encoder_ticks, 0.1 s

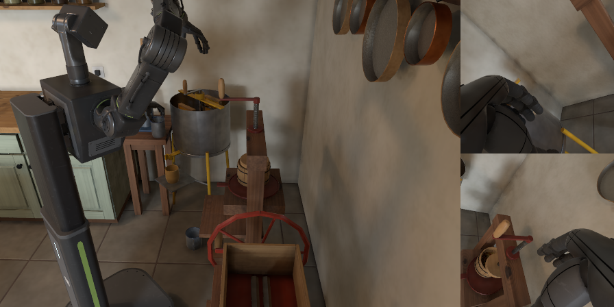R joints 170 42 -122 110 119 -80 57, 394 -154 1413, 0 0 -100, 100 0 0, 81, tips 13 -10 103, 18 89 104, 3 90 105, -11 90 102, -24 88 86. L joints 1 54 -7 112 43 -46 14, 518 324 974, 27 -7 -96, -94 20 -28, 44, tips 12 -11 104, 18 -67 105, 3 -67 105, -10 -68 102, -23 -70 92. Torso joints 813. Camera -366 -1168 1730, 59 63 -50, 73 -68 0
3978,2521,662,3298,3401,1140,2695,81,13,-10,103,18,89,104,3,90,105,-11,90,102,-24,88,86,2059,2663,1965,3328,2541,1527,2209,44,12,-11,104,18,-67,105,3,-67,105,-10,-68,102,-23,-70,92,813

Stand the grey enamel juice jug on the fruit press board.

3978,2521,662,3298,3401,1139,2695,81,13,-10,103,18,89,104,3,90,105,-11,90,102,-24,88,86,2188,2558,1844,3132,2520,1604,2112,43,12,-11,105,18,-67,105,3,-68,105,-10,-68,102,-23,-70,92,813
